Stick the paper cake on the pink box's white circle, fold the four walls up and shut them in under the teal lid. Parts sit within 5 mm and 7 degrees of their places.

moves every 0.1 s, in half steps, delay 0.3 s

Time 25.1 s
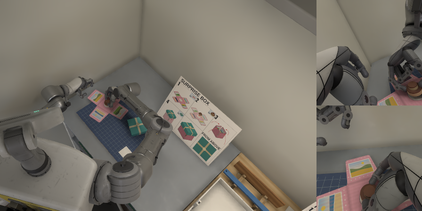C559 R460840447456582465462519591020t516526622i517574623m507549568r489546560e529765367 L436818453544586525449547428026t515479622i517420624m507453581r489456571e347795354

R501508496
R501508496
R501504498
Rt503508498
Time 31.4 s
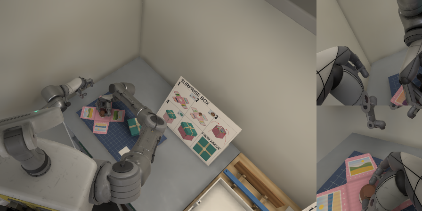C559 R455843429479582447422519559019t516526622i518574623m507548568r489546561e522764370 L436818453544586525449547428026t515479622i517420624m507453581r489456571e347795354

Rt500499500i500499500
Ri500501500
R501494498t500499500
R501484498t500499500i500502500
R501468496t500498500
R501436496t499495500i499505500m500500501r500500501e533470508
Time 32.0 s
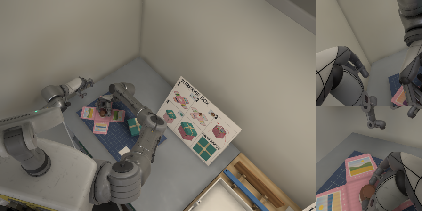C559 R455843429479582447422519559021t515524623i517574623m507548568r489546561e523764370 L436819453544586525449547428026t515479622i517420624m507453581r489456571e347795354

R501414498t499495500i499506500m500499506r500498505
R501438498i499506500m500498508r500498507
R500476496m500499508r500498507
Rm500500506r500500505
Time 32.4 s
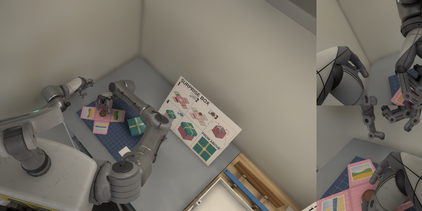C559 R455833429480582447422519559025t515521623i517578623m507548569r489546561e527761370 L436819453544586525449547428026t515479622i517420624m507453581r489456571e347795354

Rm500501504r500500503
Rr500500502
hold
Rt500503501i500504501m500500502
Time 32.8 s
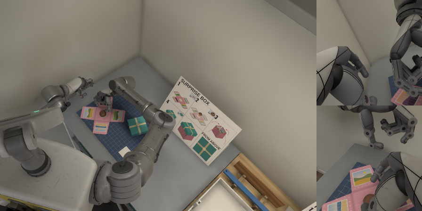C559 R455828429479582447422519559030t514519623i516583623m507547579r489544570e531758371 L436819453544586525449547428026t515479622i517420624m507453581r489456571e347795354

Rt502517504i500520504m499499516r500499508
Rt507547502i503542501m497530549r498508536
Rt513570488i506557489m497587548r494553558
Rt513566477i511551478m499610517r492601535
Ri510530480m501585486r492600501
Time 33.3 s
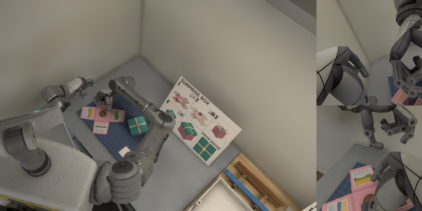C559 R455828429479582447422519559028t515523624i516589625m507546584r489543572e531758371 L436818453544586525449547428026t515479622i517420624m507453581r489456571e347795354

Rr498561479
Ri503501498m500508494
Rt500499499i502492508m500480512r502493505
Rt499494500i502481517m500418515r504441520
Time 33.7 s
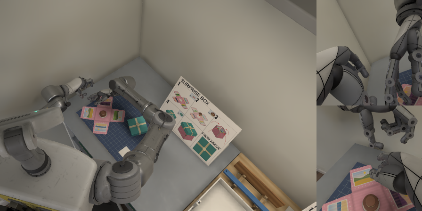C559 R455828429479582447422519559039t529599607i527653607m505656619r480643618e531758371 L436818453544586525449547428026t515479622i517420624m507453581r489456571e347795354

Rt498488499i503476519m501388475r507396492
Rt498487498i502474517m501412438r507404449
Rt499491499m501463440r504448438
Rt499494500i499490505
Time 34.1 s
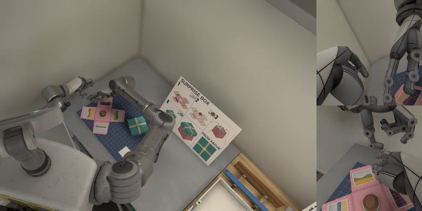C559 R455828429479582447422519559022t529600604i530646614m505631632r482634622e531758371 L436818453544586525449547428026t515479622i517420624m507453581r489456571e347795354

hold
Rt500498499r500501494
R515502495505496504500t500499500i500499500m500500497r500501495 L506494485499502504500
R540508492512488509500t500499501 L516486465497504507500
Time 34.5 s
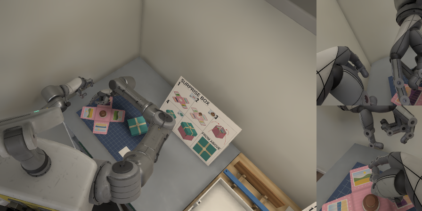C559 R455828429479582447422519559000t528588602i532620631m506543573r489539570e531758371 L436818453544586525449547428026t515479622i517420624m507453581r489456571e347795354

R564516488516484515500t500499501 L527486442496506511500
R582524487517484517500 L535496419493508512500
R589534485518484515500 L540508408493508512500
R587544486518482515500 L540516408493508512500
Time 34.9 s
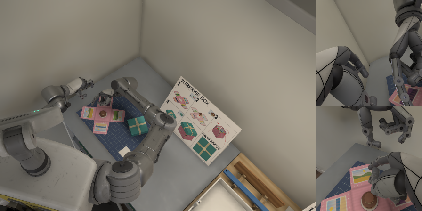C559 R460829428479584450418512555000t527586602i531618631m505543571r489540563e535760367 L438817448541588523446544429026t515479622i517420624m507453581r489456571e347796352

R568546490516482515500 L540524408493510512500
R543546493516482515500 L539528410493510512500
R521540495513486511500 L536532413493508512500
R507530494 L538536414491508512500
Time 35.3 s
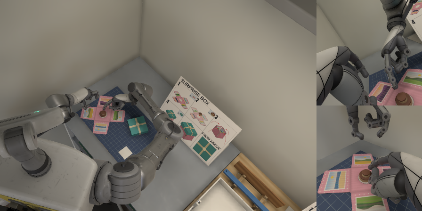C559 R477836427474587458412497547000t527586602i531618631m505543571r489540563e539764361 L445819431535592517439536430026t515479622i517420624m507453581r489456571e350799346

R500520496502498501500 L537542416491508512500
R499516497 L536552422493510512500
R498510499 L529556441493510512500
R500504500 L519556467492508514500
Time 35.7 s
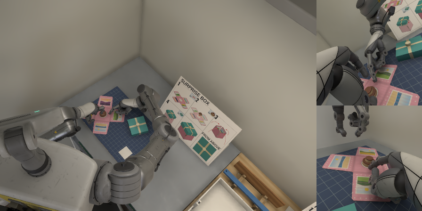C559 R483845426470588463409485538000t527586602i531618631m505543571r489540563e534768361 L453826412527596511432527432026t515479622i517420624m507453581r489456571e355803337

L511548489494506510500
L504540506
L499526513
Ri498498501 L499510519
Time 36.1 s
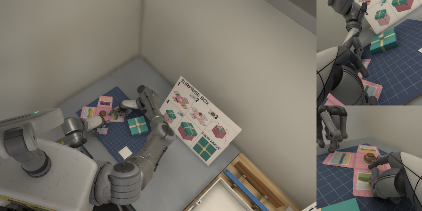C559 R483848426470588463408485537000t527586602i532620630m505543571r489540563e532768362 L460840399517599504425515436026t515479622i517420624m507453581r489456571e361804333

Ri497498501 L498500516
L498492510t500499501
L497482507t500498501
Ri499497502 L499470508
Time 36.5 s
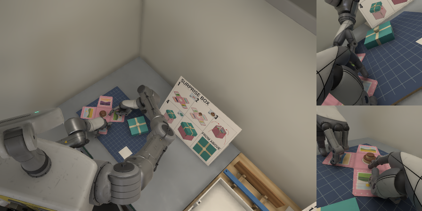C559 R483848426470588463408484537000t527586602i532620630m505543571r489540563e532768362 L460844401516599502424514436027t515479621i517420624m507453581r489456571e361804335

L498462510t501496500
Ri499496502 L501456515
L501456520t501495500
Ri500496501 L501458526t501494500
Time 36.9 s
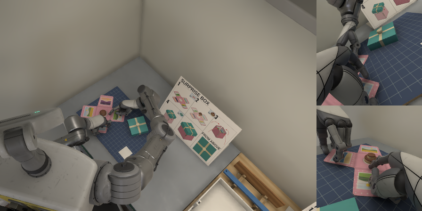C559 R483848426470588463409484537000t527586602i531620631m505543571r489540563e532768362 L460840403516599502424514436029t514482623i517420624m507453581r489456571e361804337

L500470511501500496500
Ri501497501 L497484480507500492500t501493499
Ri500496501 L495506462511500487500
L494532461515500484500t500501500
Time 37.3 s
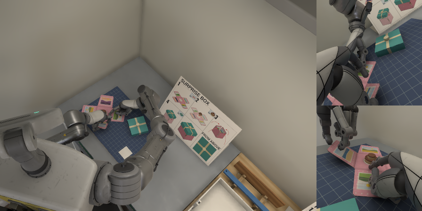C559 R483848426470588463409484538000t527586602i530620631m505543571r489540563e532768362 L460832406516599502424514436029t514482623i517420624m507453581r489456571e362803342

L496548473515500482500t500503500
Ri499496502 L496550488513500483500
L498538506509500488500
Ri500495502 L499518519
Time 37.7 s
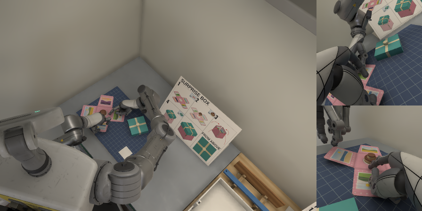C559 R483848426470588463409484538000t527586602i531619631m505543571r489540563e532768362 L460834402524597509426524437023t515476622i517420624m507453581r489456571e358804331

L501498526499498497500
L500484523497496497500
L498472521496494494500
L498462521494494493500
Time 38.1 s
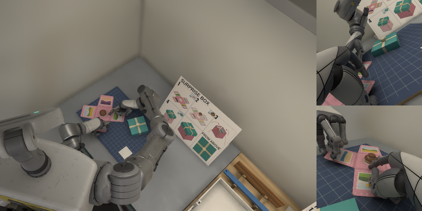C559 R483848426470588463409484538000t527586602i531620631m505543571r489540563e532768362 L460842402531594516428534439026t515478622i517420624m507453581r489456571e357804326

L499456525494494493500
L498456533494494493500
Ri499495502 L499460542496494494500
L500468549496494494500
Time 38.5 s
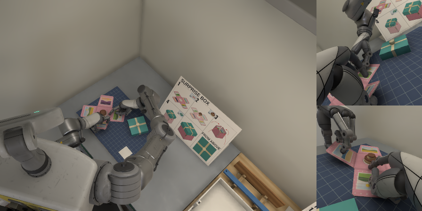C559 R483848426470588463409484538000t527586602i531619631m505543571r489540563e532768362 L460835408535593513432534435026t515479622i517420624m507453581r489456571e358804331

L500476556495494492500
L501486558494494493500
L499496558496494494500
L499506553497494492500
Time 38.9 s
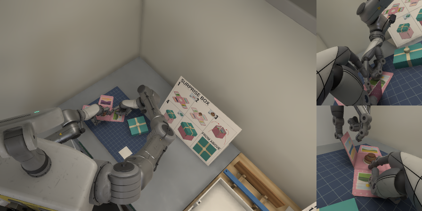C559 R483848426470588463409484538000t527586602i531619631m505543571r489540563e532768362 L460828417538592511437535431026t515479622i517420624m507453581r489456571e359803337

L499510542497494492500
L498510527497494492500
L497498501498496495500
Ri499495501 L497482464
